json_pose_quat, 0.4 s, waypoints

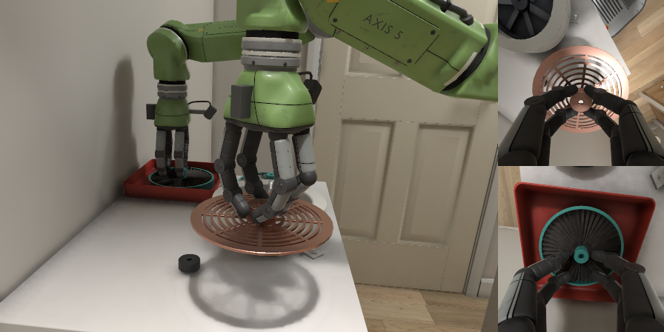R 638 -224 42, 0 0 -100, 0 100 0, 34, tips 19 -25 146, 18 25 147, -18 25 146, -18 -24 146. L 478 181 129, 0 0 -100, -71 71 0, 8, tips 19 11 145, 18 -13 144, -18 -11 144, -18 11 144. Base. Camera 515 586 298, -5 -96 -29, -100 3 5
{"right": {"position": [0.638, -0.224, 0.042], "rotation": [0.001, 0.000, -1.000, 0.000], "gripper": 0.034, "thumb": [0.019, -0.025, 0.146], "index": [0.018, 0.025, 0.147], "middle": [-0.018, 0.025, 0.146], "ring": [-0.018, -0.024, 0.146]}, "left": {"position": [0.478, 0.181, 0.129], "rotation": [0.000, 0.383, -0.924, -0.001], "gripper": 0.008, "thumb": [0.019, 0.011, 0.145], "index": [0.018, -0.013, 0.144], "middle": [-0.018, -0.011, 0.144], "ring": [-0.018, 0.011, 0.144]}, "base": [0.000, 0.000, 0.000]}

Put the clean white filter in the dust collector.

{"right": {"position": [0.603, -0.222, 0.079]}, "left": {"gripper": 0.000, "thumb": [0.017, 0.002, 0.141], "index": [0.021, 0.000, 0.139], "middle": [-0.015, 0.000, 0.139], "ring": [-0.015, -0.002, 0.138]}}
